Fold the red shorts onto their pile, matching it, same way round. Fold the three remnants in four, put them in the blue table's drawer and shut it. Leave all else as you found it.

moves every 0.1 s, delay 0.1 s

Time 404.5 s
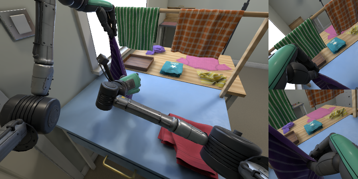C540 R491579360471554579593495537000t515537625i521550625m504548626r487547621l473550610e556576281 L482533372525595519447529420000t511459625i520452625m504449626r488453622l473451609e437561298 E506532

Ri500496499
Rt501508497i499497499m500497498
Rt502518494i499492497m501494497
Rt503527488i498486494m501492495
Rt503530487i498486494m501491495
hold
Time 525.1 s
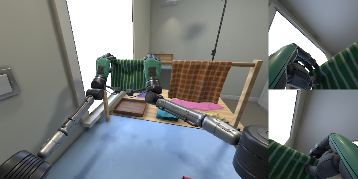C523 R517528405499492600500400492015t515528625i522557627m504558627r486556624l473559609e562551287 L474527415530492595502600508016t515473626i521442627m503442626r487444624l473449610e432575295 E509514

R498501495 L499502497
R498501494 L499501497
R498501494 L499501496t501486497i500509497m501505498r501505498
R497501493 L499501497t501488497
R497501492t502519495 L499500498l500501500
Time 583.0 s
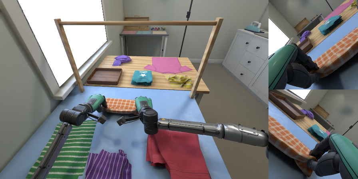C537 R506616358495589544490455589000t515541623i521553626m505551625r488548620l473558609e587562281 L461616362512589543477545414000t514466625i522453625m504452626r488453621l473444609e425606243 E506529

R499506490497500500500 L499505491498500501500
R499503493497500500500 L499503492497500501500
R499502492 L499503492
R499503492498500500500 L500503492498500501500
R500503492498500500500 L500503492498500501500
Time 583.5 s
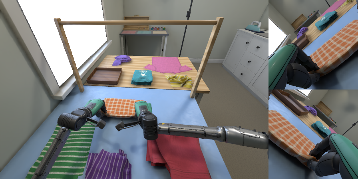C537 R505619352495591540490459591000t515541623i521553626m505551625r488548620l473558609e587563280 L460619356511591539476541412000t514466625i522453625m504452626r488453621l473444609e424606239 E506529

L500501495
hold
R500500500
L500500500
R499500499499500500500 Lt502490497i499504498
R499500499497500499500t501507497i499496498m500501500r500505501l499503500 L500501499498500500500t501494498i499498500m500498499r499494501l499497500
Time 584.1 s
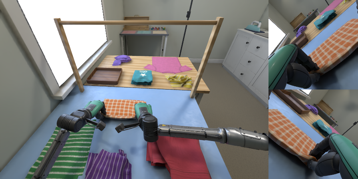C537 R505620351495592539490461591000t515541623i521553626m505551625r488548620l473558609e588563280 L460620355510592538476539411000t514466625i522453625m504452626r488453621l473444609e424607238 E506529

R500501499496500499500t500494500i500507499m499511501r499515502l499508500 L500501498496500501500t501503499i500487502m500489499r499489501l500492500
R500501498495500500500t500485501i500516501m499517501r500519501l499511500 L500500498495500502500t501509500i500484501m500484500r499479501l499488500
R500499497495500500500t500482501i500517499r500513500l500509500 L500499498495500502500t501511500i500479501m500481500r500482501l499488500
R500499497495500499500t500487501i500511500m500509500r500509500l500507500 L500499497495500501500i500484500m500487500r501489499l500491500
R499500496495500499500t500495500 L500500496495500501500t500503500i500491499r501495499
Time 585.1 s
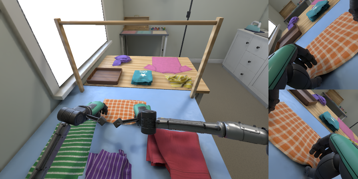C537 R504621347498598522489478597030t515524624i521570625m504569625r487570622l472571609e587561281 L460621350506598521474522406030t515476624i521431625m504430625r488430621l472428609e424606242 E506529

R500497493495500499500 L499497493495500501500
R499492493496500499500 L500493494496500501500
R499487494497500500500 L500487495497500501500
R500480498 L500479497
R501473501 L500473501
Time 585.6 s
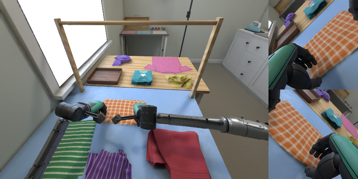C537 R504617343498599514489486598030t515524624i521570625m504569625r487570622l472571609e587558282 L460617347504599514474514405030t515476624i521431625m504430625r488430621l472428609e423605245 E506529

R501466506e502482504 L500466506
R501465508e501480505 L501465508
R500477506 L501477505
L500492502
R500499500
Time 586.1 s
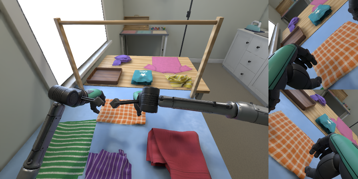C537 R504602346498599514489486598030t515524624i521570625m504569625r487570622l472571609e588550283 L460602349503599514474514404030t515475624i521431625m504430625r488430621l472428609e423602254 E506529

hold
R499500500t500497500i500503500m500503500r500504500l501504500 L498499499t500499500r500502500l500502500
R495500505499501500500t500491500i500508500m500509500r500509500l501509500 L490497500504498498500t500495499i500502499m500502499
R490500510498502500500t500486500i500514500m500514500r500513500l500514500 L481494500507496496500t500499500i500501500m500502500
R487499511498502499500t500483500i500517500m500517500r500515500l500516499 L477492499508495496500t500496500i500502500
R488499511499502499500t500482500i500518500m500518500r500517500l500516497 L476492499509495496500t500494499i500503500m500501500
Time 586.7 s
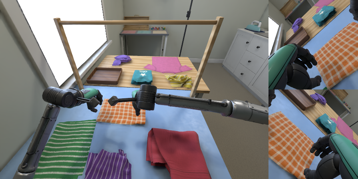C537 R502602348498599513490487599045t515517624i521577626m504577625r487578622l473580609e585550285 L456601350506598519477520405026t515473624i521432625m504432625r488432621l472430609e422603251 E506529

R488499512499502500500t500481500i500517500m500518500r500519500l500515495 L476493499509496496500t500501500i500500501
R488501512498502500500t500483499i500515499m500516500l500513495 L477493499509496497500i500499500
R485505514498504500500r500510500 L477495499509495498500
R483508517497505500500r500506500 L476498499510495500500
R481510518497505500500t500499500 L475499499511496501500
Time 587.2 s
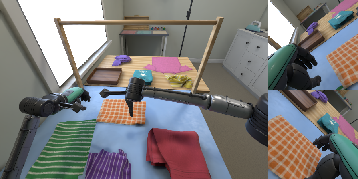C537 R495603355500600509495491599096t515491624i521603625m504603626r487601622l472602603e574551289 L443597350510593536487537408026t515473624i521433625m504433625r488432621l472430609e419605240 E506529

R481511517497506500500 L476499499512496501500
R481511517497506500500e464501502 L476499499512495501500
R482510516498505501500e465500501 L478499498510495501500
R488511510499504501500 L486499498506497501500
R495514504500502500500
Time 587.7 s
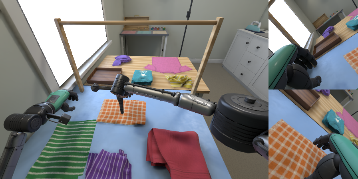C537 R485610364500600502505498600096t515490624i521604625m504604626r487605622l473602604e555552290 L430596350504584555494555417026t515474624i521432625m504433625r488432621l472430609e420606228 E506529

R499514502
R499514502500501500500
R498514502
R497513501
R499510501 L500500500
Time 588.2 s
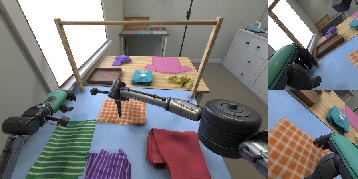C537 R483618365500600501508499600096t515490624i521604625m504604626r487605622l473602604e549556289 L428596350503583556495556418026t515474624i521432625m504433625r488432621l472430609e420606227 E506529

R500508500
R500507500
R500506500
R500506500
R500506500
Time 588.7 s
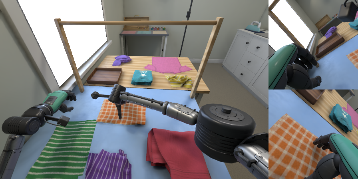C537 R483622366500600501508499600096t515490624i521604625m504604626r487605622l473602604e548558288 L429596350503583556495556418026t515474624i521432625m504433625r488432621l472430609e420606227 E506529

hold
hold
hold
R501501500
R502501501500499500500
R503501501500494500500
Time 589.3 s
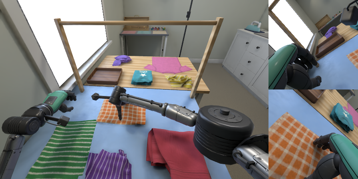C537 R483624366500600501508499600096t515490624i521604625m504604626r487605622l473602604e547559288 L429596350503583556495556418026t515474624i521432625m504433625r488432621l472430609e420606227 E506529

R504501502500489500500
R504501502500486500500
R504501502500486500500
R504501502500486500500e513497502
R504501502500487500500
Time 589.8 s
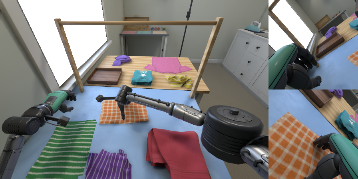C537 R485624367500600501489499599096t516489623i521604625m504604625r487605622l473602604e553559289 L429596350503583556495556418026t515474624i521432625m504433625r488432621l472430609e420606227 E506529

R504501502500487500500
R504500502500486500500t499501500
R503500501500486500500m501501499
R501501500500486501500
R500501499500485501500
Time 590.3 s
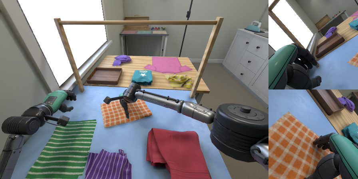C537 R487624368500600502464499593096t516489623i521604625m504604625r487605622l473602604e558558289 L429596350503583556495556418026t515474624i521432625m504433625r488432621l472430609e420606227 E506529

R501500499500486500500
R501500499500486500500m500500501
R500500499500486500500t498501500
R500500499500486500500
R500501498500486500500t499501500m500499500
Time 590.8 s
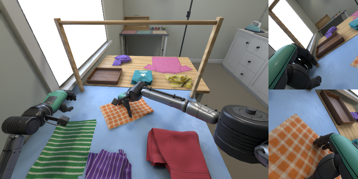C537 R487624367500600501441499581096t515490623i521604625m504605625r487605622l473602604e560559288 L429596350503583556495556418026t515474624i521432625m504433625r488432621l472430609e420606227 E506529

R500501498500486500500
R500500499500485500500
R500500499500485500500m500499500
R500500499500486500500
R501500499500486500500t500502500
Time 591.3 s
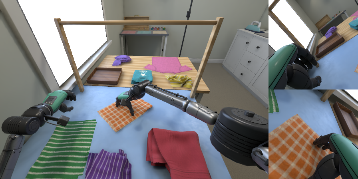C537 R487624366499600501421498562096t514490623i521604625m504604625r487605622l473602604e559561288 L429596350503583556495556418026t515474624i521432625m504433625r488432621l472430609e420606227 E506529

R500500498500486500500t501504500
R500500497500486500500
R499500495500487500500e491495502
R498500494500487500500e491493502
R499500494500487500500e490495501
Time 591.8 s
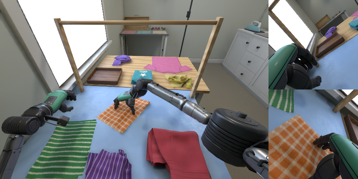C537 R487624365499600501408498540095t515493623i521604625m504604625r487605622l473602604e554561288 L429596350503583556495556418026t515474624i521432625m504433625r488432621l472430609e420606227 E506529

R499500493500488500500t500498501
R499500494500488500500t500497500
R498500494499487500500
R499500494500487500500
R499500495500488499500
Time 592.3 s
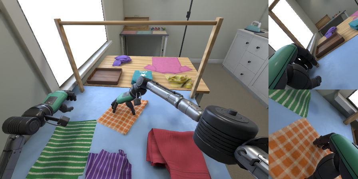C537 R486624362498600500401498516096t515492624i521604625m504604625r487605622l473602604e547559288 L429596350503583556495556418026t515474624i521432625m504433625r488432621l472430609e420606227 E506529

R499500495500489499500e463487495
R499500495500493500500t500501500e472490496
R500500497500497500500t500499500e489496498
hold
Rm500501500
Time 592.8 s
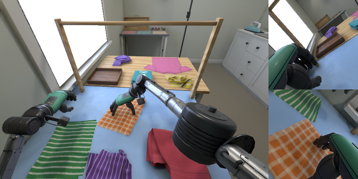C537 R486624359499600500400499501096t515491623i521604625m504604625r487605622l473602604e535555287 L429596350503583556495556418026t515474624i521432625m504433625r488432621l472430609e420606227 E506529

Rt500499500m500501501
Rm500500501
R500500500
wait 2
R500501499500499500500
R500502497500498500500e495499499
R500501494500495499500e495499499
